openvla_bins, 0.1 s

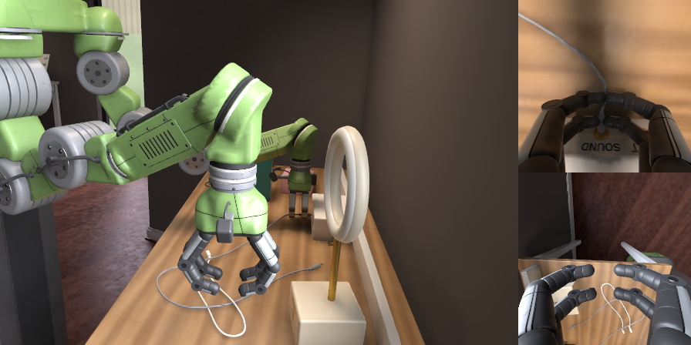R -40 158 577, -4 95 30, -100 -4 0, 24, tips 19 -20 131, 18 20 131, -18 20 130, -18 -19 131. L 117 133 1272, -2 96 29, 10 -29 95, 0, tips 18 7 131, 18 -5 131, -18 -13 129, -18 5 130. Base. Camera 1292, 4 -95 -30

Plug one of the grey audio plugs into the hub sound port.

128 128 128 128 128 128 49 128 128 128 128 128 128 128 128 128 128 128 128 130 128 127 128 128 128 0 128 128 128 128 128 128 128 128 128 128 128 128 128 128 128
